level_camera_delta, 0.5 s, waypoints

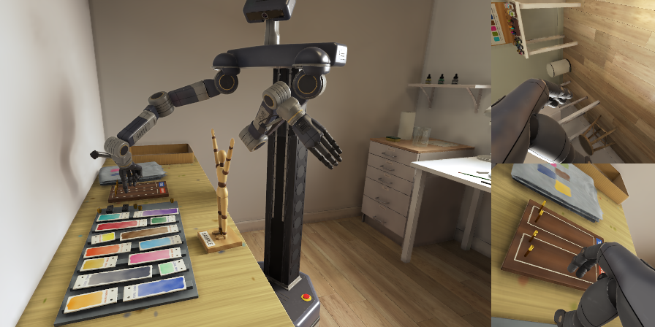R -498 452 1208, 0 100 4, -3 -4 100, 56, tips 15 11 124, 24 82 125, 6 83 125, -10 40 66, -21 39 59. L 247 222 902, 68 65 33, -18 -29 94, 96, tips 15 12 123, 21 -106 124, 4 -106 125, -13 -107 122, -28 -104 102. Base. Camera 533, 0 27 96, 100 -1 0

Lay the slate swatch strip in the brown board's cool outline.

R500499502500500500499t500500500i500500500r500500499l500500500 L500498504500500500500 B512514506
